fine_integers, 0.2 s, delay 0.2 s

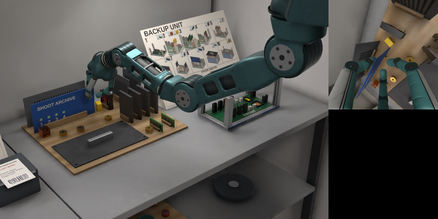R 750 -226 103, 44 -7 -90, -75 52 -41, 27, tips 0 -28 155, 17 10 152, -17 10 152. Base. Camera -21 1080 816, 32 -83 -46, -93 -36 -1
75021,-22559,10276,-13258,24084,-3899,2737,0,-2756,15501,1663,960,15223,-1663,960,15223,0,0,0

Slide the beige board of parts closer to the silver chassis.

71328,-20237,10182,-13295,24117,-3842,896,0,-1203,14925,1666,1016,15235,-1666,1016,15235,-32,0,2
